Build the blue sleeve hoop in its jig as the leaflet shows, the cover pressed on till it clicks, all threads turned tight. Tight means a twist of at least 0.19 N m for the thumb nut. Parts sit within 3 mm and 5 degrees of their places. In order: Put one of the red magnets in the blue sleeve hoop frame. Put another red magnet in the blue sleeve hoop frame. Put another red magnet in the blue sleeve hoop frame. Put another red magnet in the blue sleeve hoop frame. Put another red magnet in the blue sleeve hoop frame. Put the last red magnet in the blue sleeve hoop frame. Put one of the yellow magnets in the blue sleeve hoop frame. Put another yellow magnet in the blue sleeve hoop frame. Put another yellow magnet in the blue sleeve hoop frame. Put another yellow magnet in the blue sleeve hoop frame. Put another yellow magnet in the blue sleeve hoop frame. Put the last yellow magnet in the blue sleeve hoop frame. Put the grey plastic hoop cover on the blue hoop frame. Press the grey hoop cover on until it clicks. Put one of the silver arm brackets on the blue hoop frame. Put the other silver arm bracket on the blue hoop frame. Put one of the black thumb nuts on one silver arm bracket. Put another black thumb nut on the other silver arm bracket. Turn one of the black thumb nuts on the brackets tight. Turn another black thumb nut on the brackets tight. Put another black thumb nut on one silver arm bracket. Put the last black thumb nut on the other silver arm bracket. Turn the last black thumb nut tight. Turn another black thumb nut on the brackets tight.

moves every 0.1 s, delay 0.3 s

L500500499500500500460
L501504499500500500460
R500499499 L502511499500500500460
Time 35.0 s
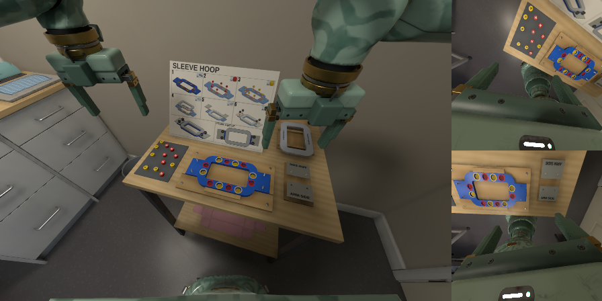C549 R535561306500600500600500501110e604509285 L434556328500600500600500501110e384518280 E499548

R500499499 L503524498500500500460
L505537497500500500472
L506547496
L507551496
L508551496
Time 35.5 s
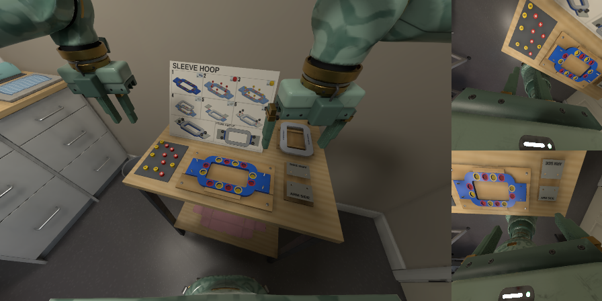C549 R535560306500600500600500501110e604509285 L435563328500600500600500501024e383520280 E499548

L508551495
L508551495
L507550496
L506544497
L504536498
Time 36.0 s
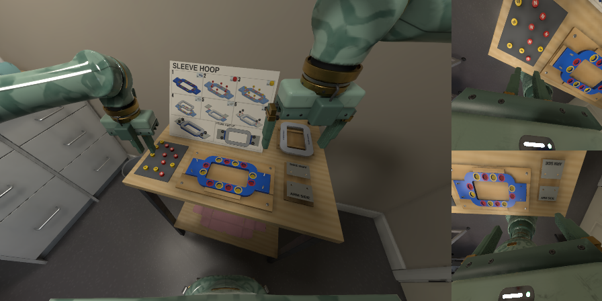C549 R535560306500600500600500501110e604509285 L439591326500600499600500501024e382535282 E499548

L501524499
L500513499501500500500
L500505499
hold
hold
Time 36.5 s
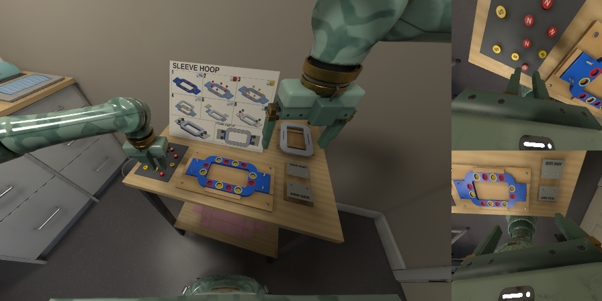C549 R535560306500600500600500501110e604509285 L441610325500600499600500501024e383546284 E499548

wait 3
L500499499
hold
hold
L500500500
L498506499
L497513498
L498515498
L499513500
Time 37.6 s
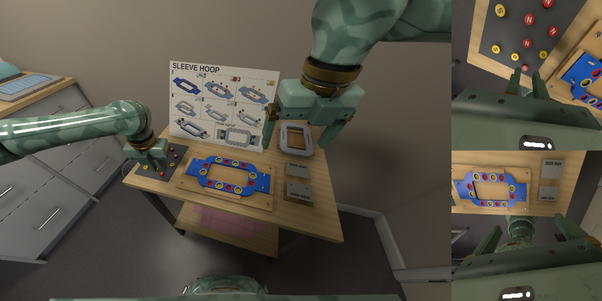C549 R535561306500600500600500501110e604509285 L441611325500600500600500501024e383547283 E499548

L500507500
L500502499
hold
L500500499500500500487
hold
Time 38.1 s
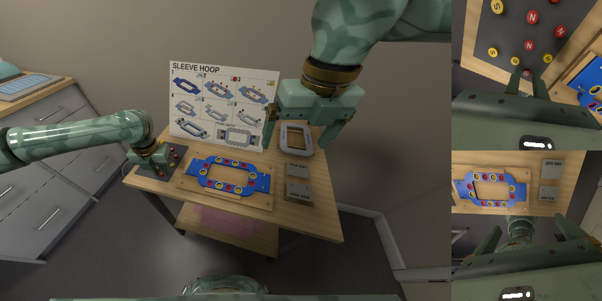C549 R535561306500600500600500501110e604509285 L440617324500600500600500501024e383550283 E499548

hold
hold
hold
L500499500500500500495
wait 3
L500493499
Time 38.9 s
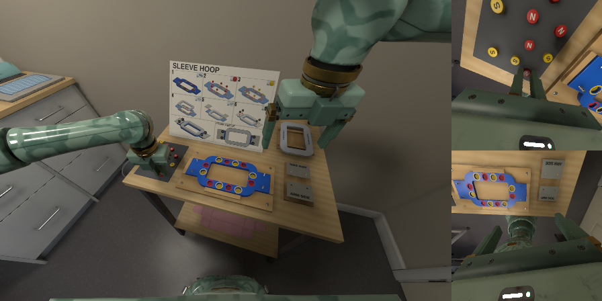C549 R535561306500600500600500501110e604509285 L440617324500600500600500501015e383550283 E499548

L501484500
L507473501
L516468502
L531477505
L543491508
L550498509e538502528
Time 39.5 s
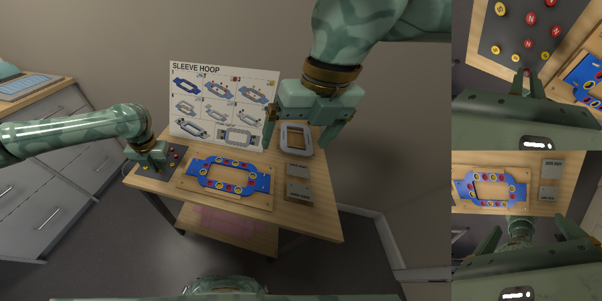C549 R535560306500600500600500501110e604509285 L441611324500600500600500501015e383547283 E499548

L550499509
L549500508
L547501508
L538504507
L526507505
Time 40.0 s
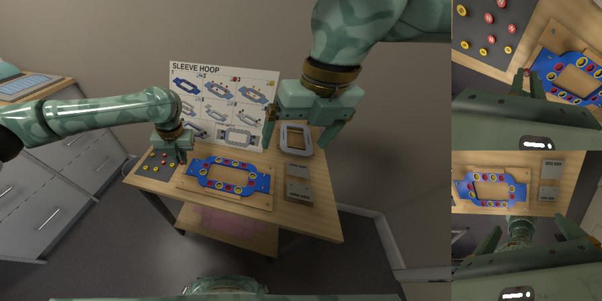C549 R535561306500600500600500501110e604509285 L463605329499600499600501501015e399544296 E499548

L513508502
L504506500
L500503500
hold
hold
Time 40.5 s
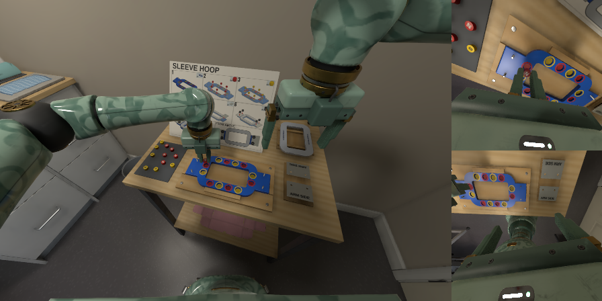C549 R535561306500600500600500501110e604509285 L480608332500600500600501501015e415546303 E499548

L499505499
L499511499
L499512499
L500509500
L500505500
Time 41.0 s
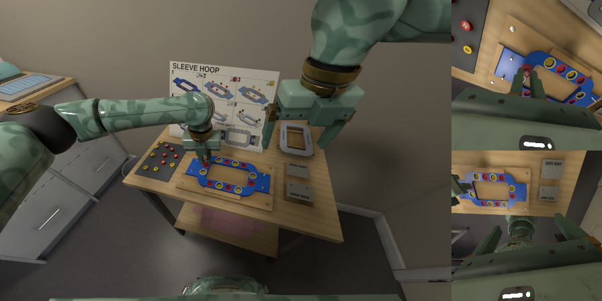C549 R535561306500600500600500501110e604509285 L480610332500600500600500501015e415547303 E499548

L500502499500500500510
L500500499500500500506
hold
hold
hold
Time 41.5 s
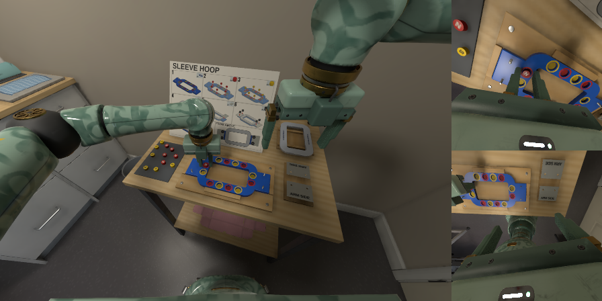C549 R535561306500600500600500501110e604509285 L480614332500600500600500501025e415549302 E499548

hold
L499493500
L496486501
L484482506
L469483512500500500504
L458489517
L454496520
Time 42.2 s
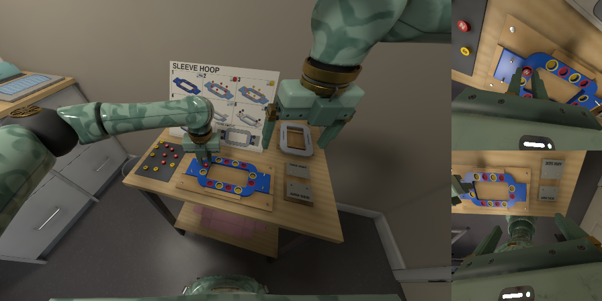C549 R535561306500600500600500501110e604509285 L479611332500600500600500501021e414548302 E499548

L453499520
L455501518
L466507513
L479513508
L491513504
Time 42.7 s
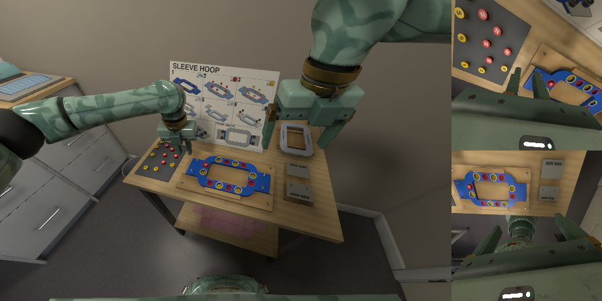C549 R535561306500600500600500501110e604509285 L461606340500600500600500501025e402546297 E499548

L498508501
hold
hold
L501500500
hold
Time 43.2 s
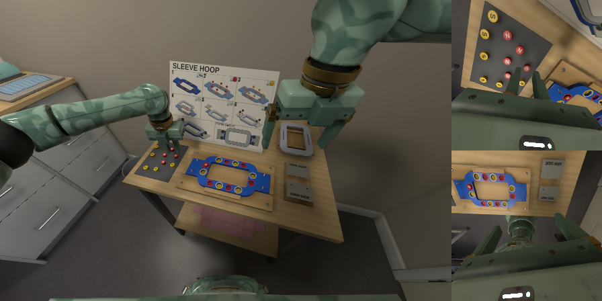C549 R535561306500600500600500501110e604509285 L448611345500600500600500501025e397549295 E499548

L500501500
L500506499
L501511499
L501513500
L500512500
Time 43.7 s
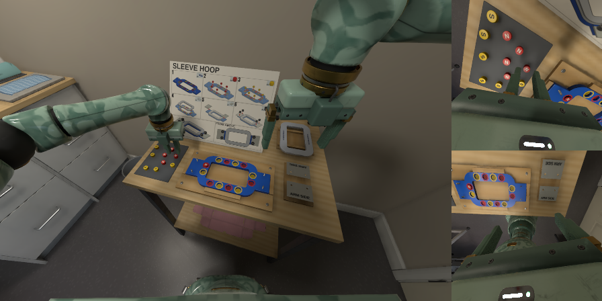C549 R535561306500600500600500501110e604509285 L448612345500600500600500501025e398549295 E499548

L500507499
hold
hold
L500500500500500500486
hold
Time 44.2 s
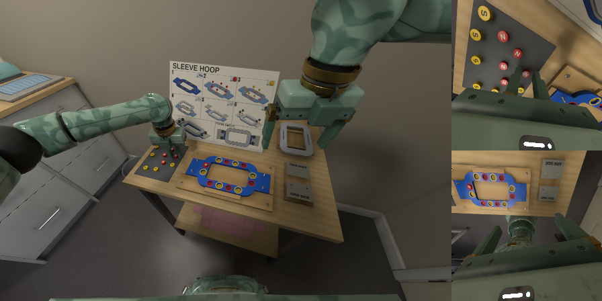C549 R535561306500600500600500501110e604509285 L448618345500600500600500501025e398552295 E499548

hold
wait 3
R506502497500502500500 L500492500
R514505494500504500500 L501483499
R527509489500508500500 L508472496
R537513485500511500500 L518467491
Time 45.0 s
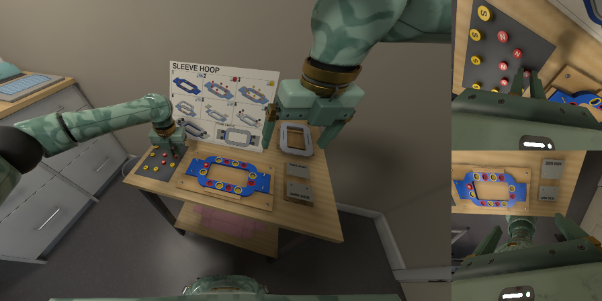C549 R535561306500600500600500501110e604509285 L448618345500600500600500501014e399552295 E499548

R543516483500512500500 L531476485
R545517482500513500500 L542491480
R546517483500514499500 L548499478e525501513
R546517482500514499500 L549500477
R545517482500513499500 L549500477
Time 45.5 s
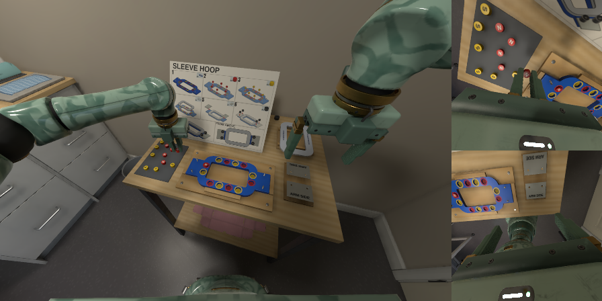C549 R550567301499600500599501486110e617515275 L456606342500600500600500501014e400545297 E499548

R546516482500513499500 L549499477
R546516482500514499500 L549499477
R545516482500514500500 L548500478
R541515484500512500500 L548500478
R536514486499511499500 L548500478
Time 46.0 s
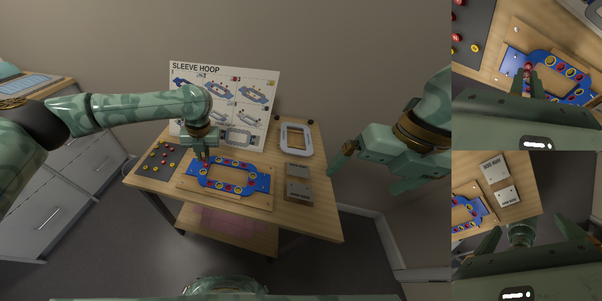C549 R574575291500600500593501462110e633529251 L481605330500600500600500501014e415544303 E499548

R526509490499508499500 L547500479
R516505494500505499500 L545500479e541502500
R508502497 L537503483
L526507488
L514508494
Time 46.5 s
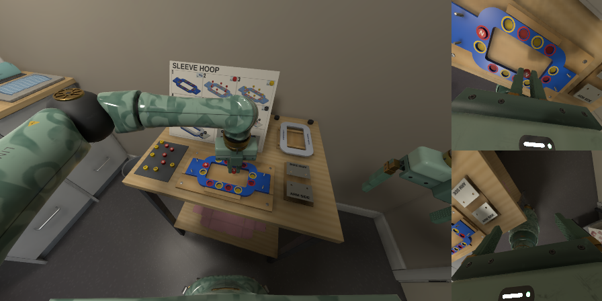C549 R594583283499600500583501444110e637544227 L507605319499600500600501501014e437542307 E499548

L505506498
L500503499
L499501499
hold
hold
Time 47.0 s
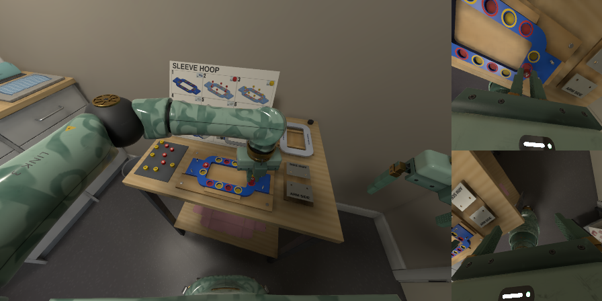C549 R596584282500600500582500442110e637545225 L519608314500600500600500501014e449545306 E499548

L500505501
L501509501
L501510500
L500508500
L499505500
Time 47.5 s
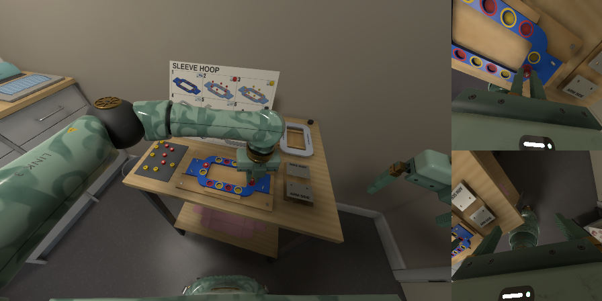C549 R596584282500600500582500442110e637545225 L519610314500600500600500501014e449546306 E499548

L499502500501500500510
L500500499500500500506
L500500499500500500500
hold
hold
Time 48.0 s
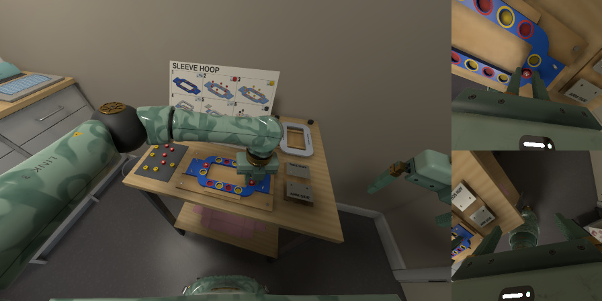C549 R596584282500600500582500442110e637545225 L519613314500600500600500501023e449548305 E499548

hold
L499491500
L495484501
L481482505
L464484510500500500504
L453490514
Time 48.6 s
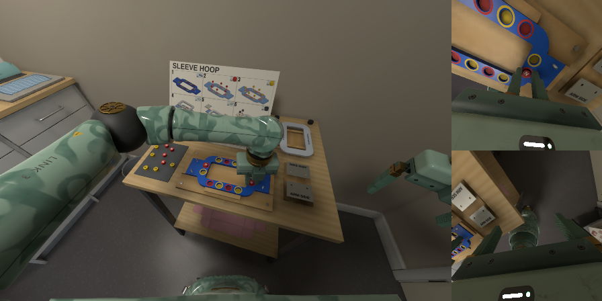C549 R596584282500600500582500442110e637545225 L519612314500600500600500501020e449547305 E499548

L449496515e452501498
L447499515
L447500515
L447500515
L447500515
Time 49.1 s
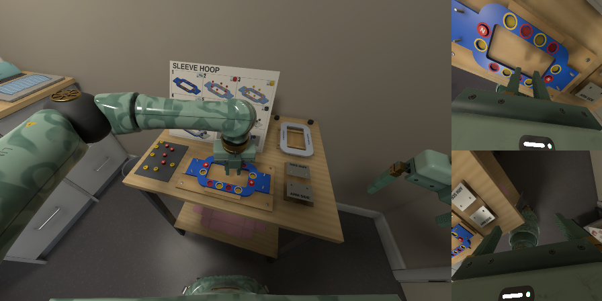C549 R596584282500600500582500442110e637545225 L501606319500600500600500501024e431543306 E499548

L447499515
L447499516
L447500516
L447500515e468505481
L448500515
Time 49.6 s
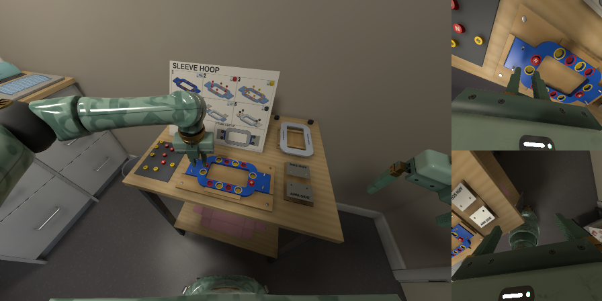C549 R596584282500600500582500442110e637545225 L473606327500600500600500501024e407544300 E499548

L451501514
L462507511
L475513507
L488513503
L497508501
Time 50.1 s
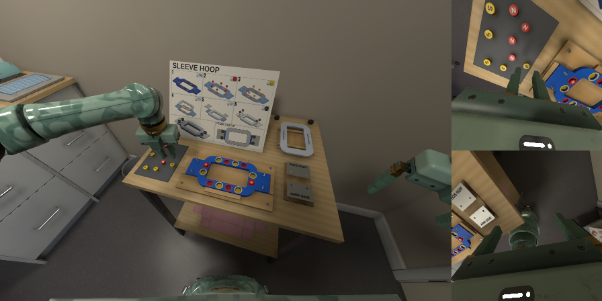C549 R596584282500600500582500442110e637545225 L445606335500600500600500501024e390545290 E499548

L500504500
hold
hold
hold
L500505499
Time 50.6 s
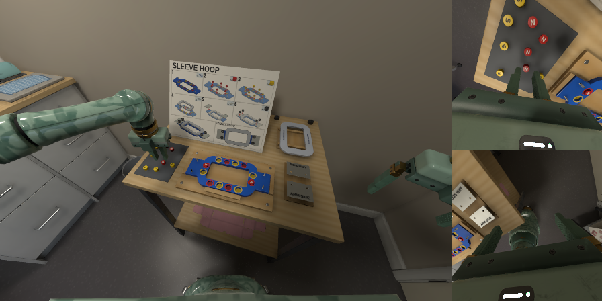C549 R596584282500600500582500442110e637545225 L438611337500600500600500501024e387548287 E499548

L500511499
L500514499
L500512499
L499507500
hold
hold
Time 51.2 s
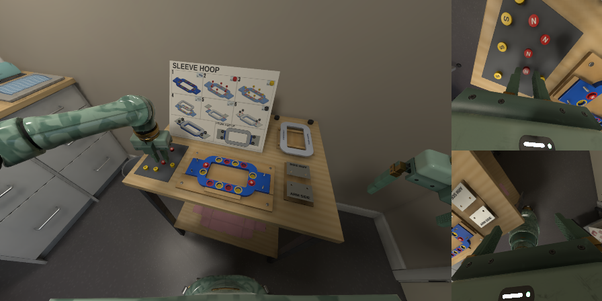C549 R596584282500600500582500442110e637545225 L438615337500600500600500501024e388550287 E499548

L501499499500500500487
hold
hold
hold
hold
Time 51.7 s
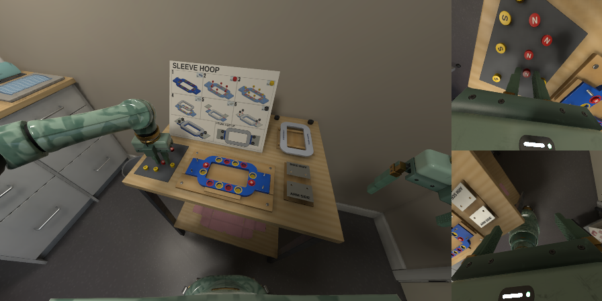C549 R596584282500600500582500442110e637545225 L438617337500600500600500501019e388551287 E499548

L500499500500500500496
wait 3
L499493499
L501484499
L508473499
L518467499
L533477497
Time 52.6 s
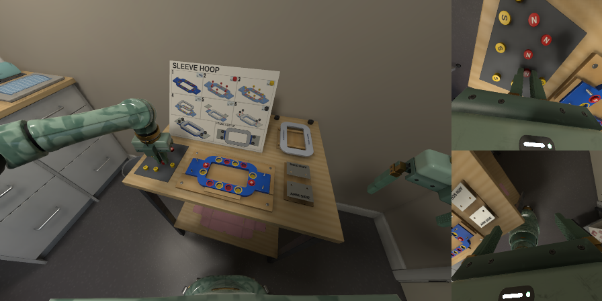C549 R596584282500600500582500442110e637545225 L438616337500600500600500501014e388551287 E499548

L546491496
L552499496
L553499496
L553499495
L552499496
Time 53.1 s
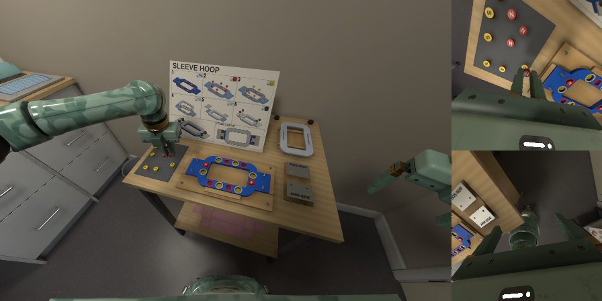C549 R596584282500600500582500442110e637545225 L451605336499600500600501501014e394545293 E499548

L552500496
L552500496
L552499496
L552499496
L552500496e547504504
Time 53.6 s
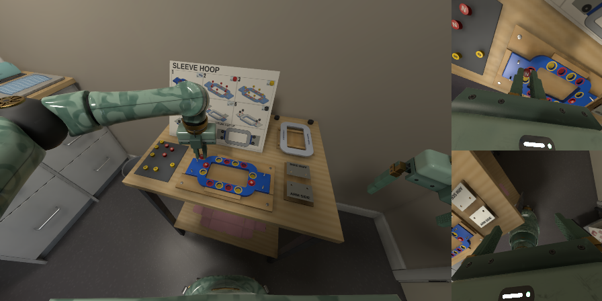C549 R596584282500600500582500442110e637545225 L479605334499600500600501501014e415543303 E499548

L550500496e546505501
L540504496
L528507497
L514508499
L504506500
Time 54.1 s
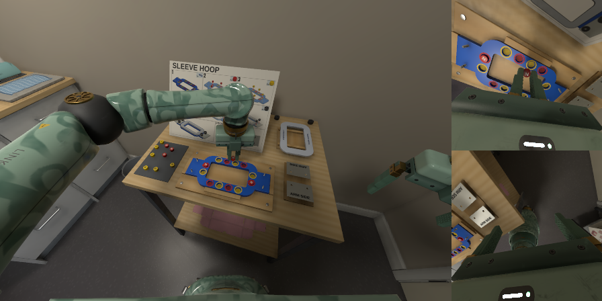C549 R596584282500600500582500442110e637545225 L507605333499600499600501501014e440544306 E499548

L500504500
hold
hold
hold
L499504500
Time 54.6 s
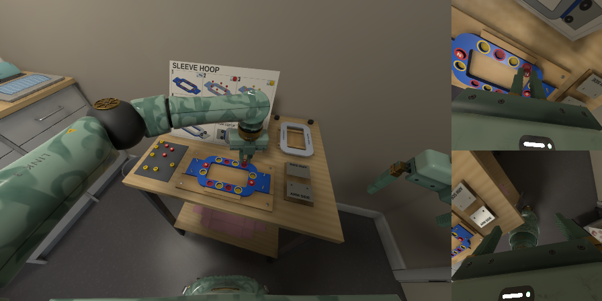C549 R596584282500600500582500442110e637545225 L515608332500600500600500501014e448546306 E499548

L499509500
L499511500
L500509500
L500505500
L500502500500500500510
L500500499500500500506
